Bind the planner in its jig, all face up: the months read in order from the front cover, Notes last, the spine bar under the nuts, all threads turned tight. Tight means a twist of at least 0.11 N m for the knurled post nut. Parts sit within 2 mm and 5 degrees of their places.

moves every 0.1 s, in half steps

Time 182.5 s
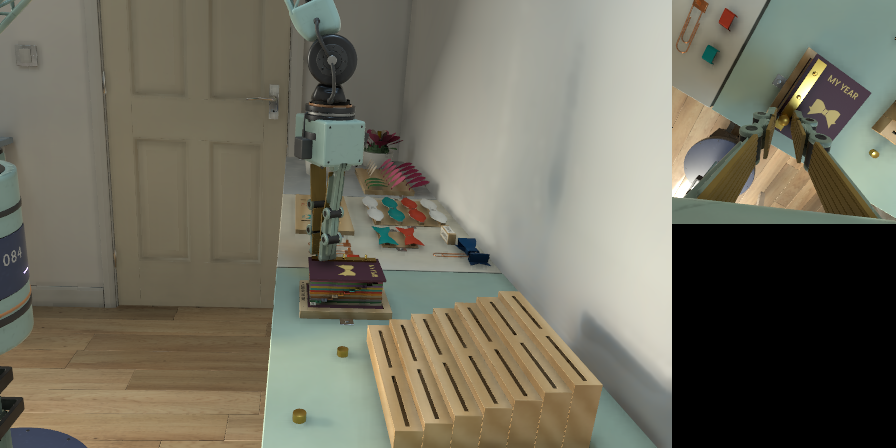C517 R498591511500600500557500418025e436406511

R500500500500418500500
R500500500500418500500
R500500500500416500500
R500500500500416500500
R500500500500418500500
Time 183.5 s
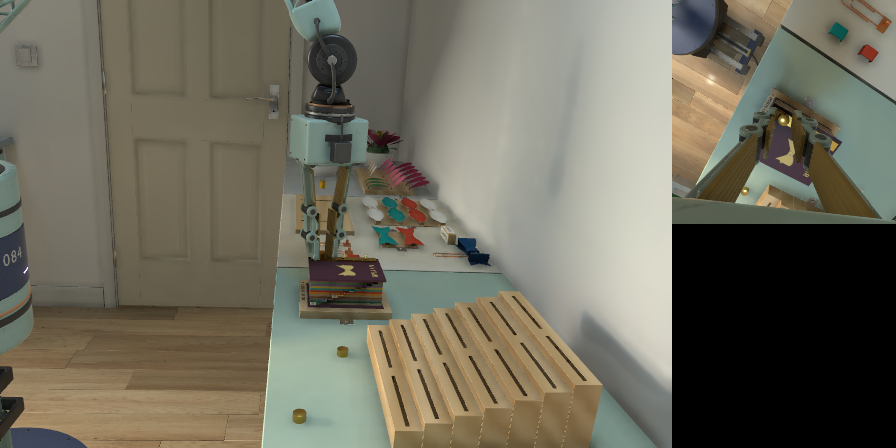C517 R497591511500600500585500553025e436406511

R500500500500416500500
R500500500500418500500
R500500500500418500500
R500500500500428500500
R500500500500458500500
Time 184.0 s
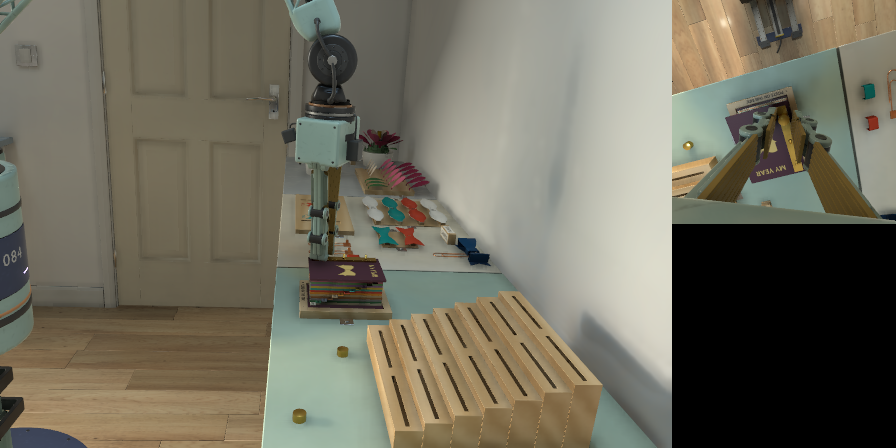C517 R497591511500600500527500596025e436406511

R500500500500486500500
hold
hold
R500500500500502500475
hold
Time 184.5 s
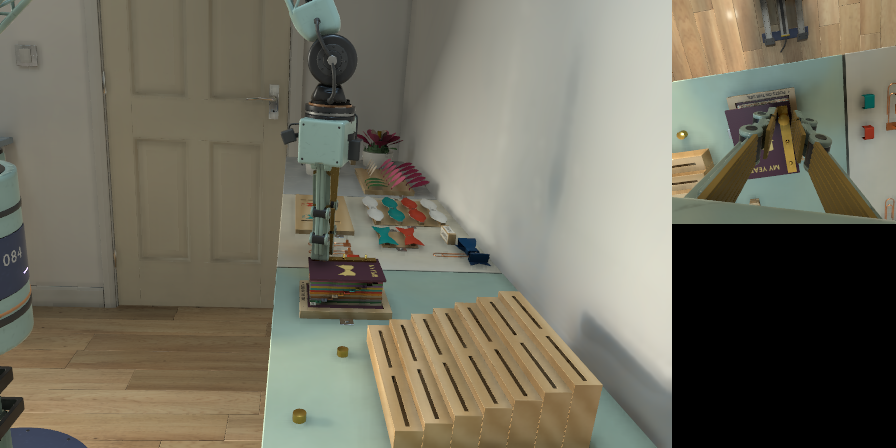C517 R497591511500600500521500598025e436406511

R500500500500500500500
hold
hold
hold
R500500500500510500500
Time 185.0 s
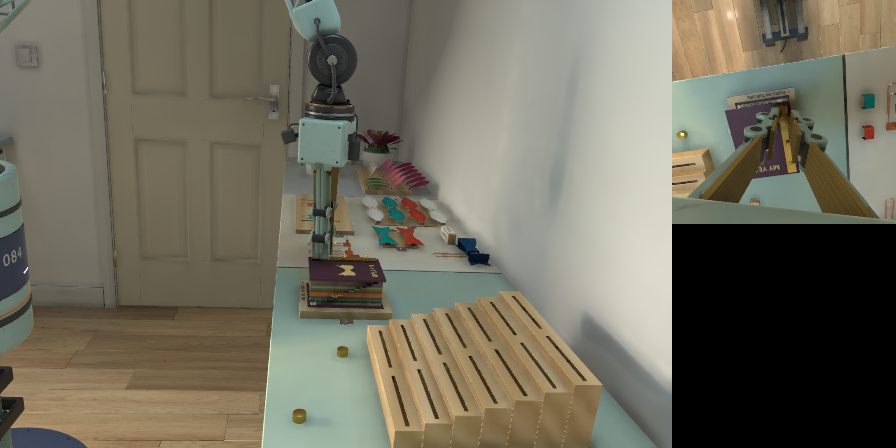C517 R497591511500600500521500598016e436406511

R500500500500542500500
R500500500500570500500
R500500500500582500500
R500500500500584500500
R500500500500584500500
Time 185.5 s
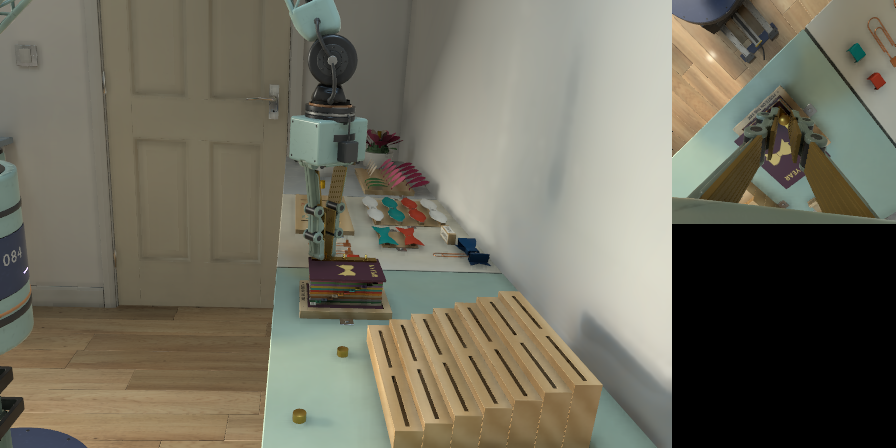C517 R497591511500600500577500564016e436406511

R500500500500586500500
R500500500500584500500
R500500500500584500500
R500500500500584500500
R500500500500586500500
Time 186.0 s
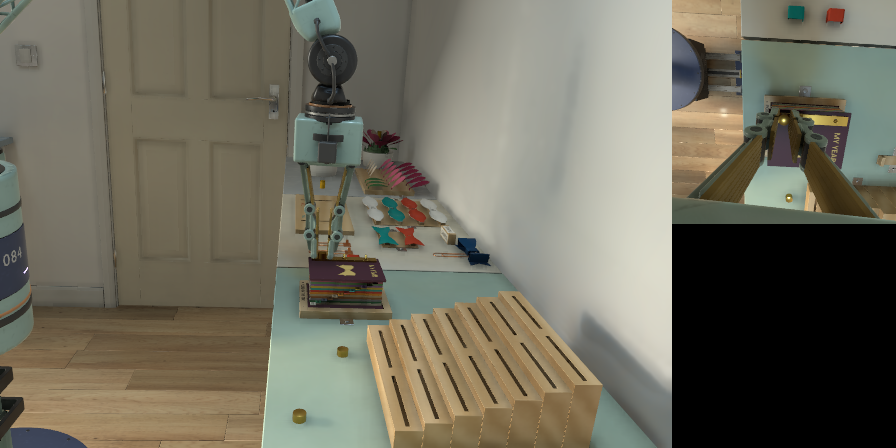C517 R498591511500600500600500492016e436406511

R500500500500586500500
R500500500500584500500
R502500500500584500500
R502500500500584500500
R502500500500584500500
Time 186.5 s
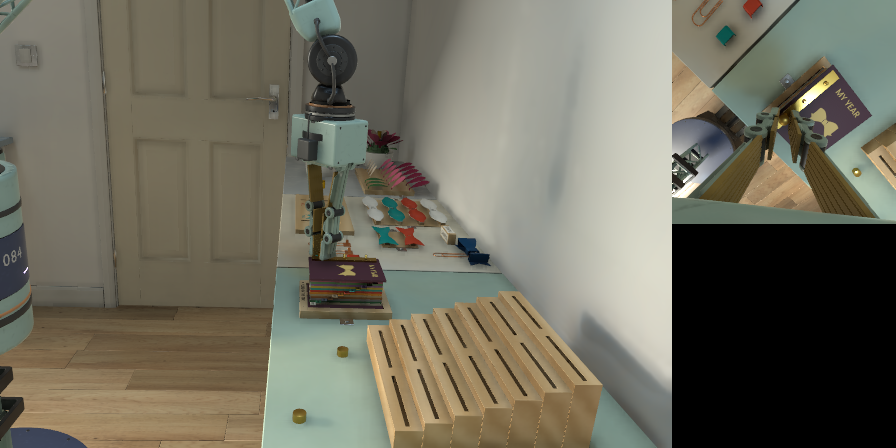C517 R498591511500600500565500424016e436406511

R500500500500584500500
R500500500500584500500
R500500500500586500500
R500500500500584500500
R500500500500584500500
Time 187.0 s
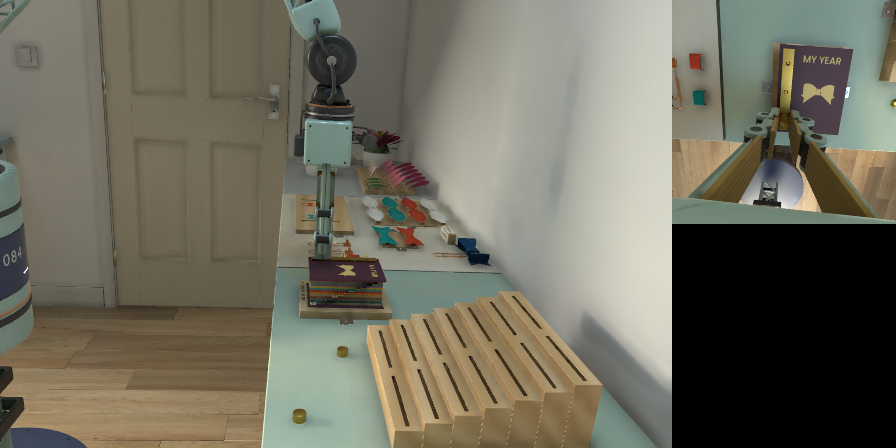C517 R498591511500600500493500400016e436406511

R500500498500584500500
R500500498500584500500
R500500498500584500500
R500500500500584500500
R500500500500586502500
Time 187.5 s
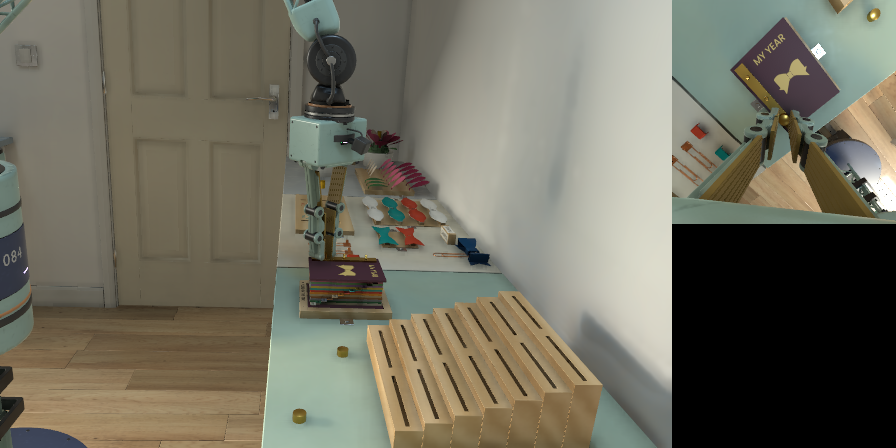C517 R498591511500600500425500434016e436406511

R500500500500586502500
R500500500500584500500
R500500500498584500500
R500500500498584500500
R500500500500586500500
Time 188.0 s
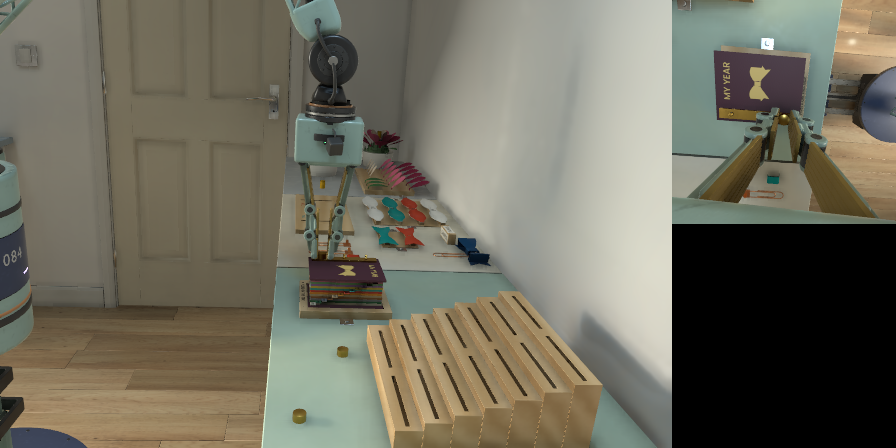C517 R498591511500600500400500505016e436406511

R500500500500586500500
R500500500500586500500
R500500500500586500500
R498500500500586500500
R498500500500586500500
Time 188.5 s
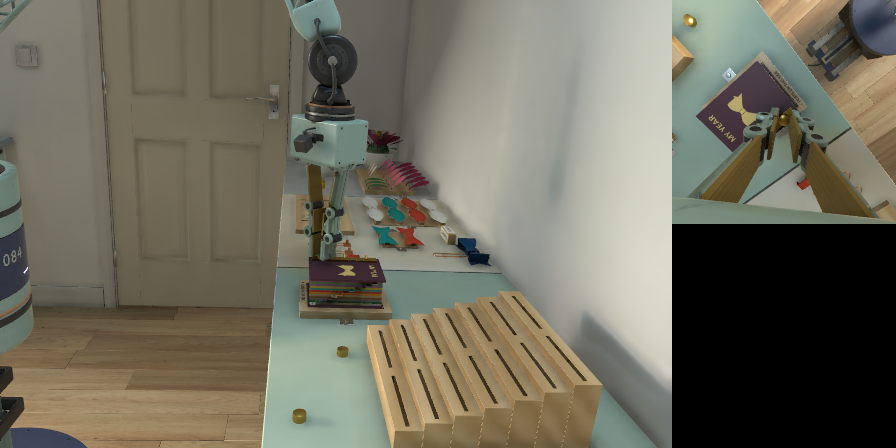C517 R497591511500600500433500574017e436406511

R500500500500576500500
R500500500500544500500
hold
hold
R500500500500500500510
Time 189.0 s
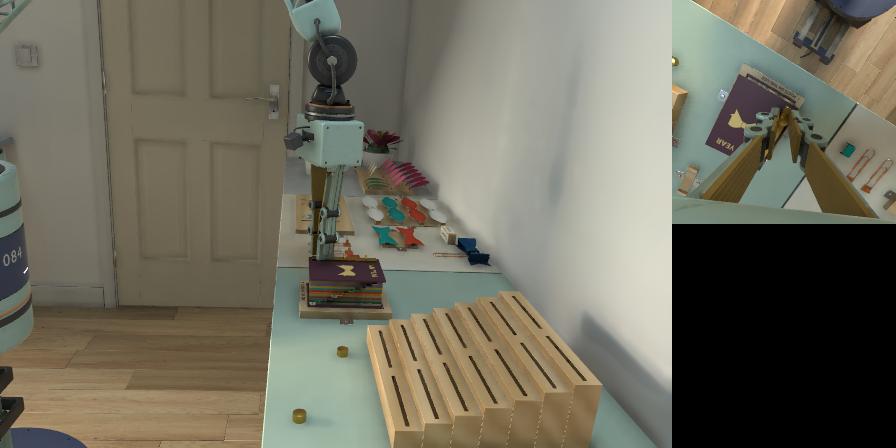C517 R497591511500600500455500589016e436406511

R500500500500500500509
hold
hold
hold
hold
R501466492500496500504
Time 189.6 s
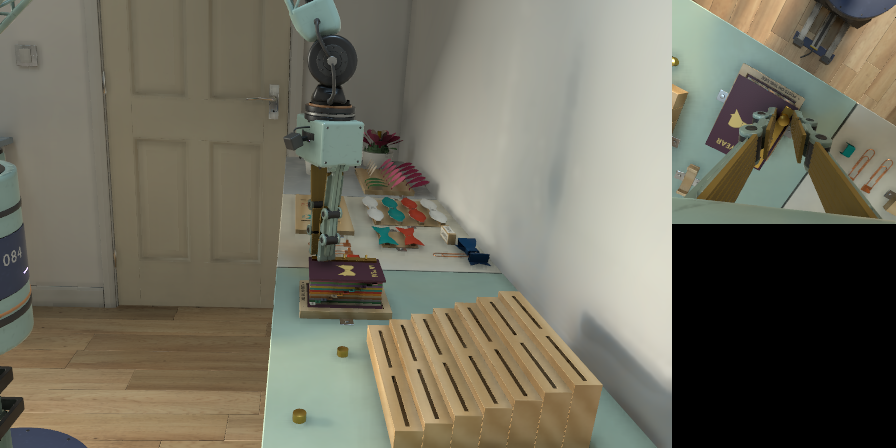C517 R497591511499600500455500589025e436406511

R503438481500490498500
R508440456500480498500
R515470435500468498500
R517492423500462500500
R515496423500460498500
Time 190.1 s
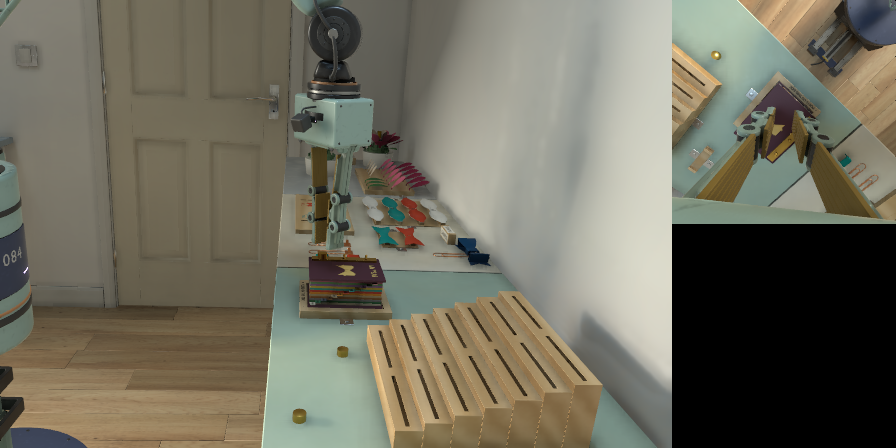C517 R500580497501600501434500575029e430400503

R517504423498462498500
R517508423496462499500
R515514425496462501500
R514520425498462500500
R515526423498462500500
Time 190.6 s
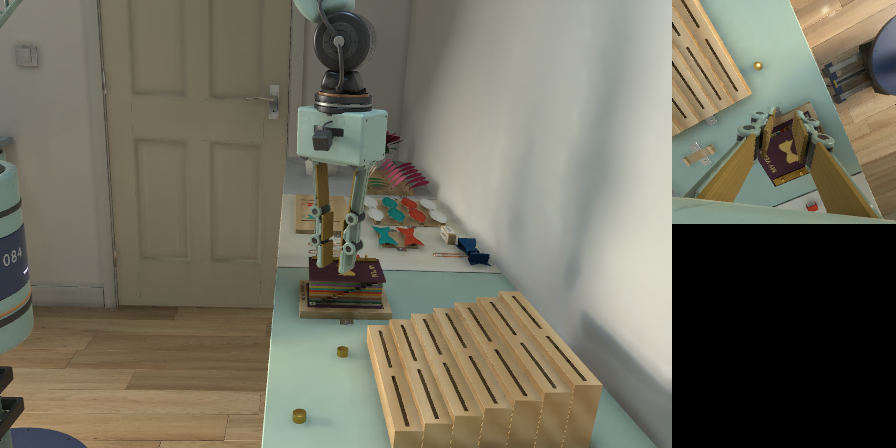C517 R504584476501600501412500548029e433404491

R515530425498460500500
R516536427496460501500
R516542427496462501500
R512550432498466500500
R512556440498470500500
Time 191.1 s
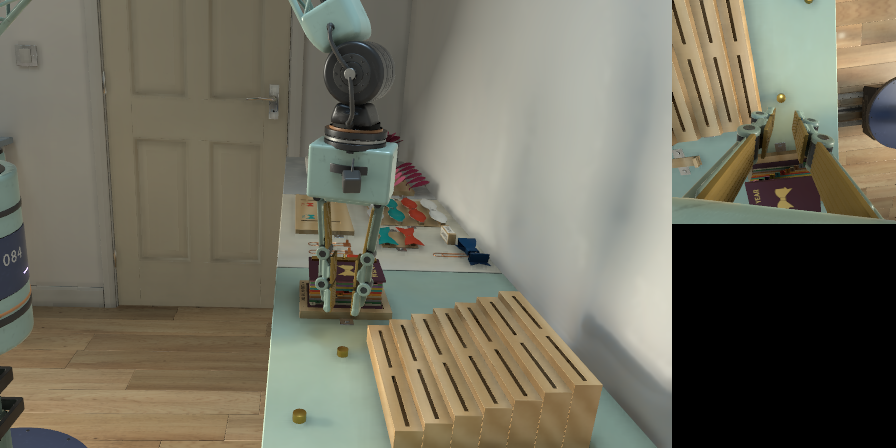C517 R508595458499600501401499515029e440415478

R508550460498480498500
R502538484498490498500
R499520496
hold
hold
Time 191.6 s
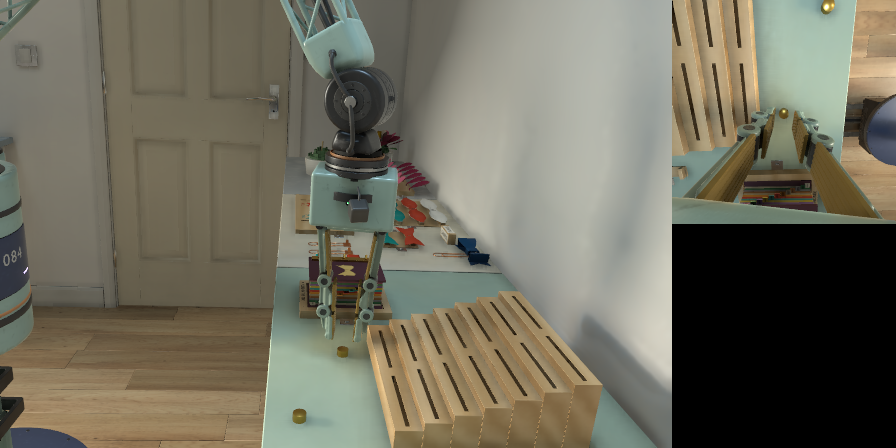C517 R509602454499600501400499508029e444421473

R500498502
hold
hold
hold
R500500502
hold
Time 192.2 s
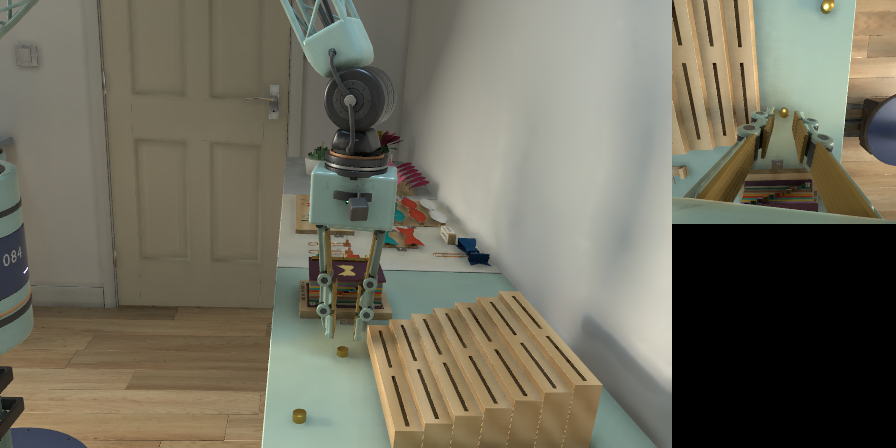C517 R509601454500600500400500508029e444421474

hold
hold
R500522498
R500542498
R500546498
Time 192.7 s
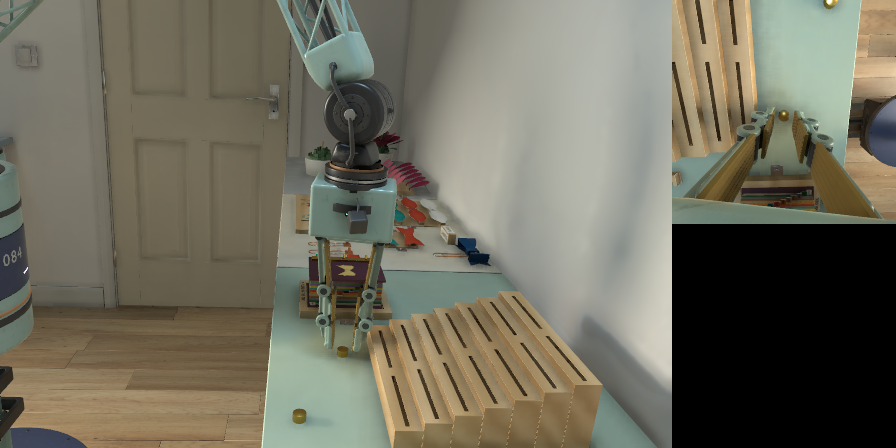C517 R509607454499600500400499508029e446423473

R500526500
R500510500
hold
R500500500
hold
R500500500500500500471
hold
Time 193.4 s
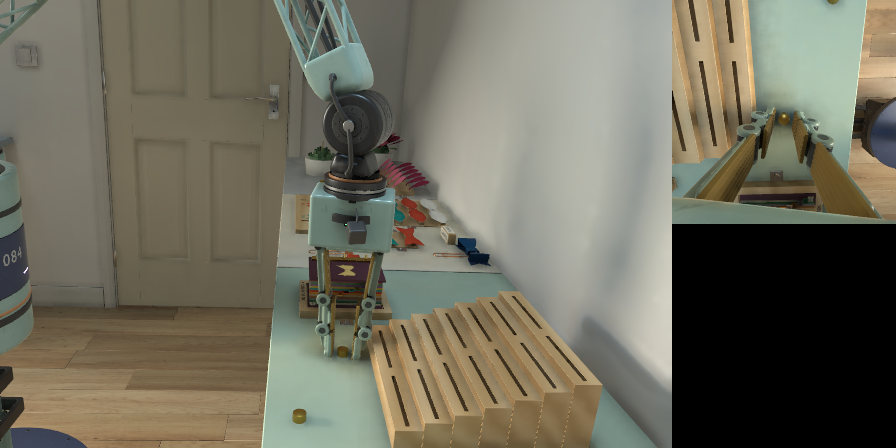C517 R509609454499600500400499508029e448426472

hold
hold
hold
hold
R500494502
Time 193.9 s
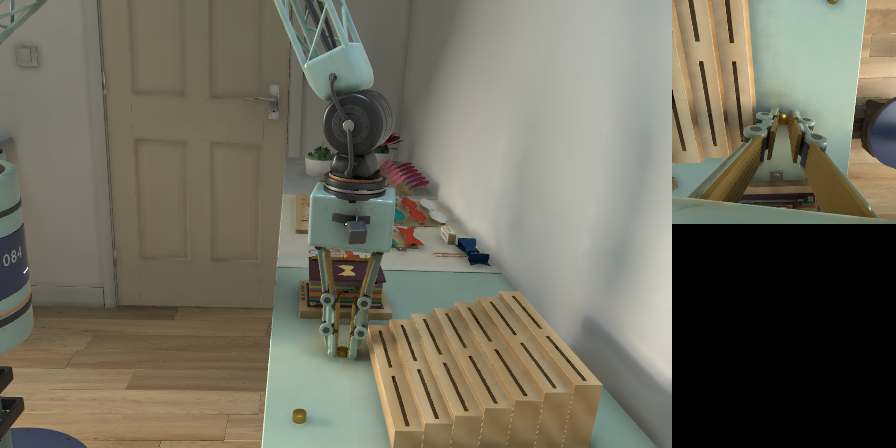C517 R509609454499600500400499508017e448426472

R499466506500496500500
R500438514500490498500
R498438529500478500500
R498456543500466502500
R501472550500460502500
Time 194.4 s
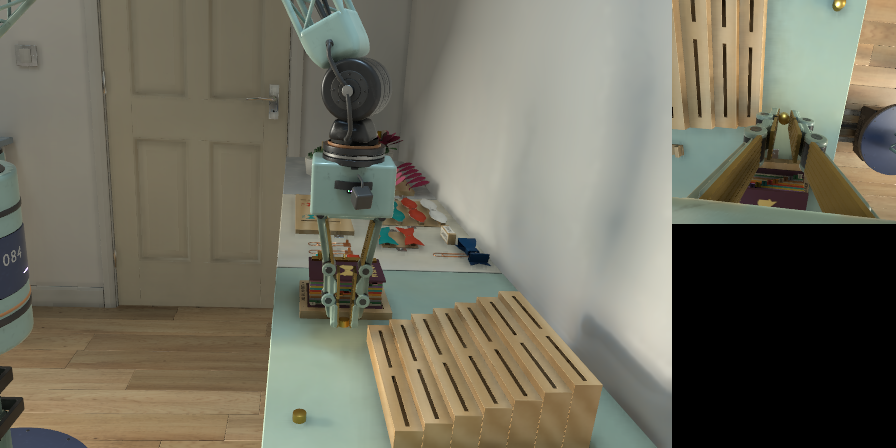C517 R508598459500600500400500493016e442417478

R499472553500460502500
R499476551500460500500
R499476549502460500500
R499476549502460502500
R499478549502460502500
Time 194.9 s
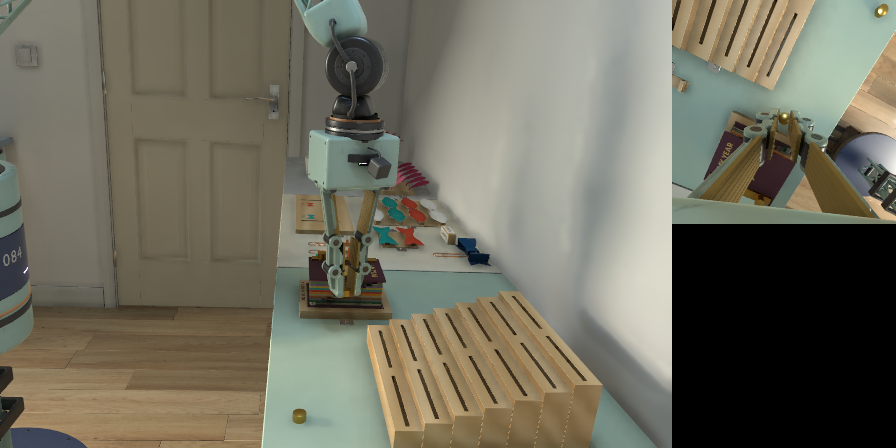C517 R508591473501600499410500457016e439412487

R499478551502460502500
R499478549500462500500
R499480551500462500500
R499484551502462500500
R499484551502460502500
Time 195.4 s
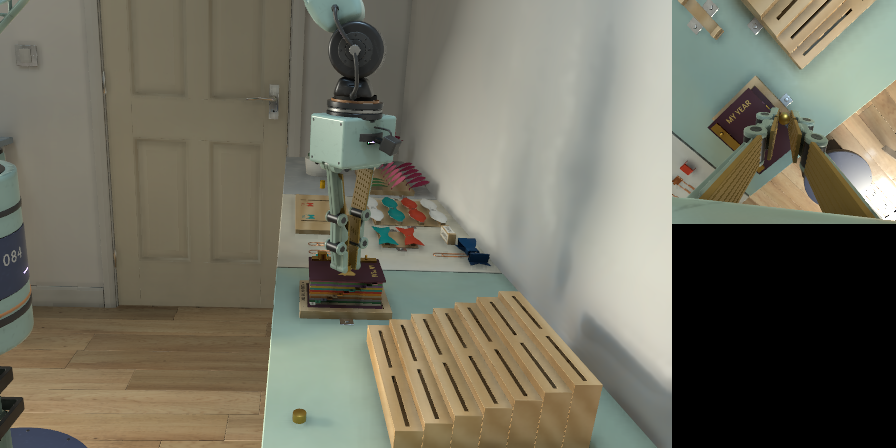C517 R508586486501600499431500428016e437407496

R499484549502460502500
R499486549502460502500
R499488549502460500500
R499488551500460500500
R499488551500462500500
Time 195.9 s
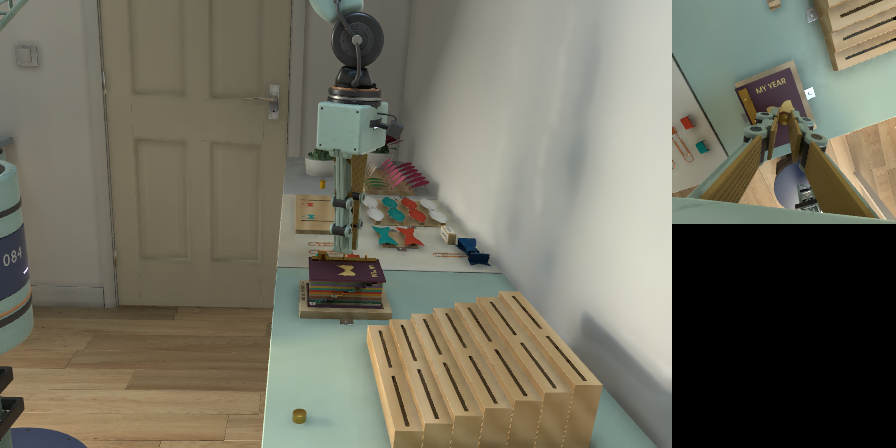C517 R508582499500600500462500407016e435405504

R499490549502462502500
R499494549502462502500
R500510542502466500500
R499526536502472500500
R499536520502484500500
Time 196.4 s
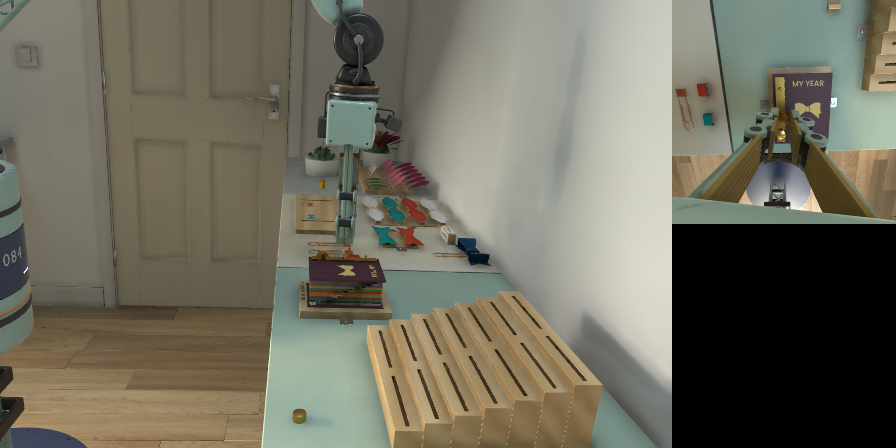C517 R508583511500600500493500400016e436405511

R499534506
R500522500
hold
R500498500500500500500
hold
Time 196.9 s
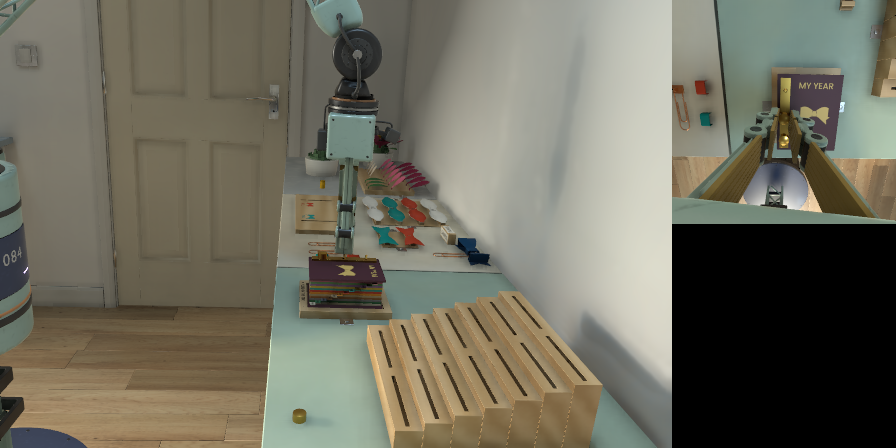C517 R508588512500600500496500400016e438408511

hold
hold
R500502498
hold
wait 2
R500502500
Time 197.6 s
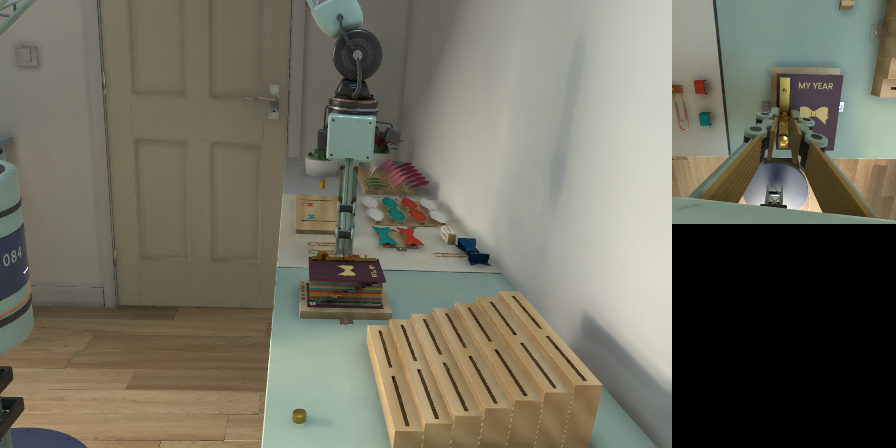C517 R508588512500600500496500400016e438408511

R500504500500502500500
R500506500500516500500
R500506500500530500500
R500506500500538500500
R500506500500536500500
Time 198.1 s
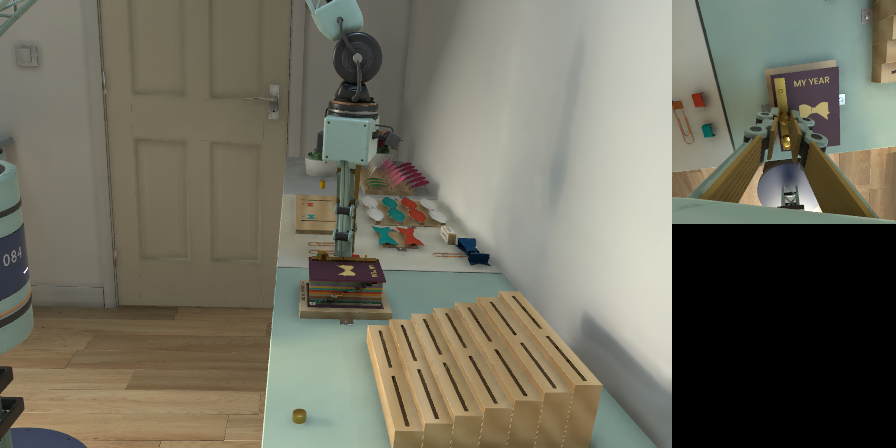C517 R508589512500600500481500402016e439409511

R500506500500524500500
R500506500500514500500
R500504502500534500500
R500502500500564500500
R500502500500582500500
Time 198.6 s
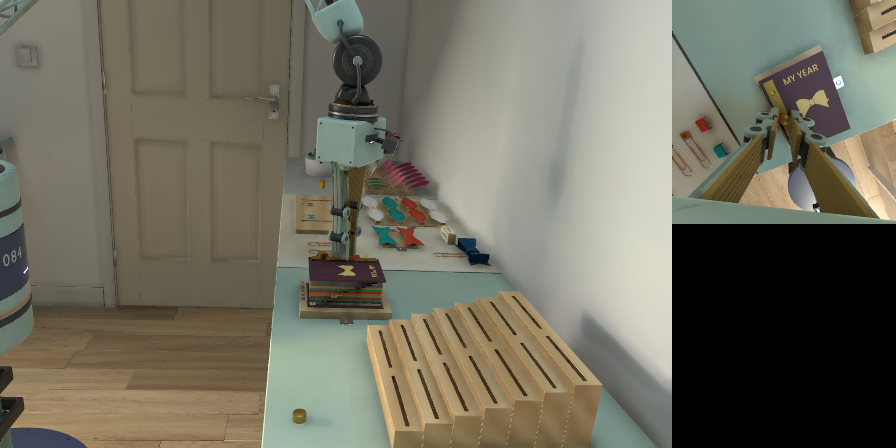C517 R508590512500600500446500416016e440410511

R500502500500586500500
R500502500500584500500
R500502500500584500500
R500502500500584500500
R500502500500584500500
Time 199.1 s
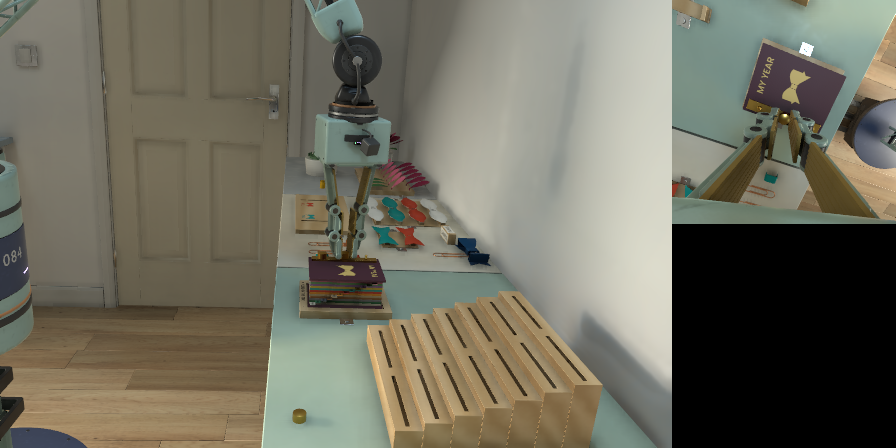C517 R508590512500600500402500478016e440410511

R500502500500584500500
R500502500500584500500
R500502500500584500500
R500502500500584500500
R500502500500584500500
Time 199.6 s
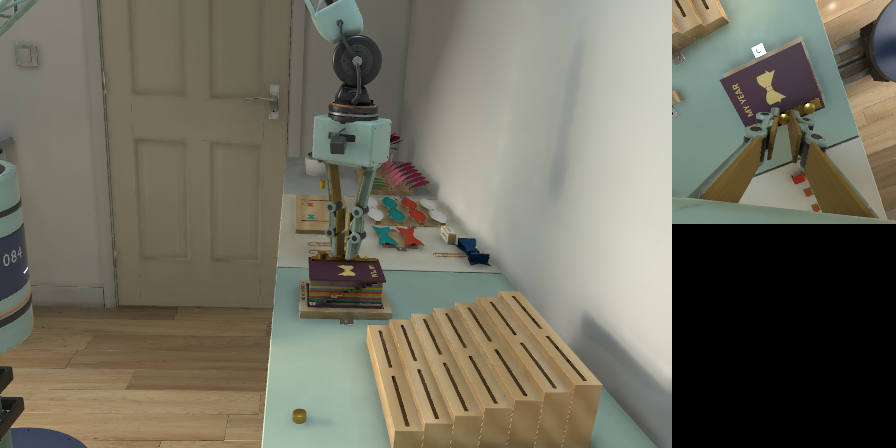C517 R508590512500600500415500552016e440410511

R500502500500584500500
R500502500500584502500
R500502500500586502500
R500502500500574500500
R500502500500542500500
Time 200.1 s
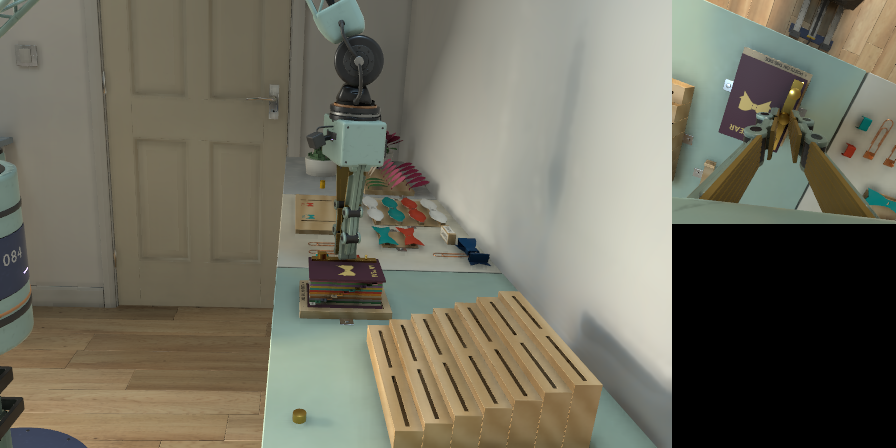C517 R508590512500600500474500597016e440410511

R500502500500514500500
hold
hold
R500502500500498500510
R500502500500498500508
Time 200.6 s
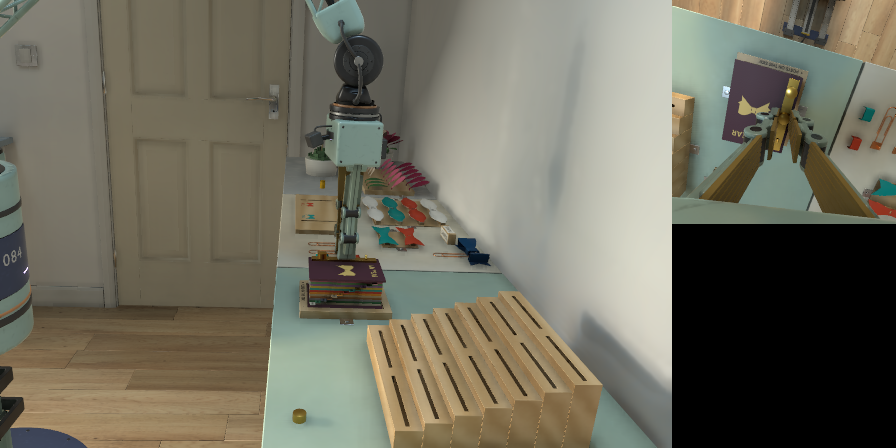C517 R508590512500600500480500598016e440410511

hold
hold
R500498500500490500500
R500500500500460500500
R500500502500430500500
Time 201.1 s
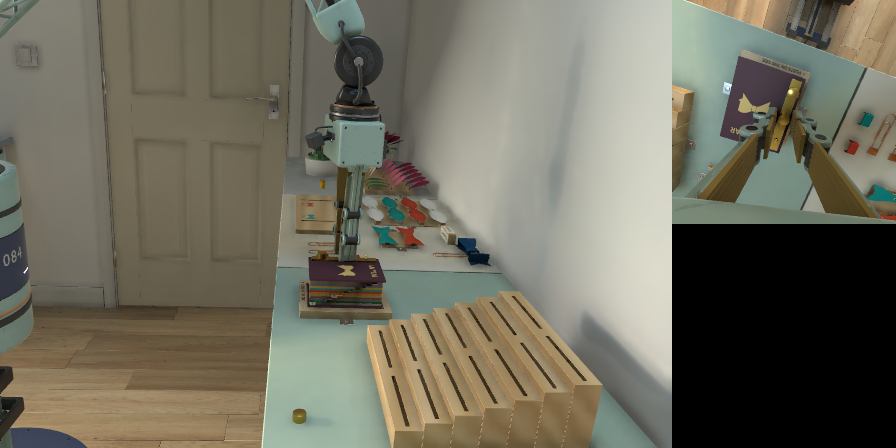C517 R508591512500600500468500595025e440410511

R500500502500418500500
R500500500500416500500
R500500500500418500500
R498500500500418500500
R498500500500416500500
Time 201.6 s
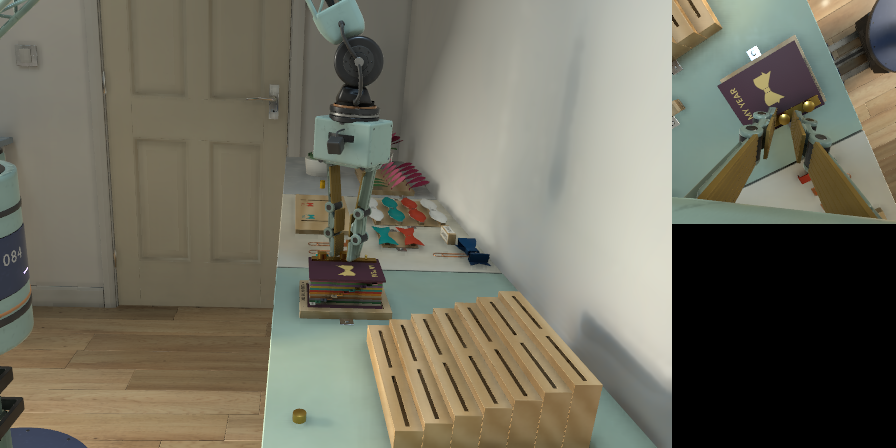C517 R508591512500600500412500547025e440410512

R500500500500416500500
R500500500500416500500
R500500500500418500500
R500500500500418500500
R500500500500416500500
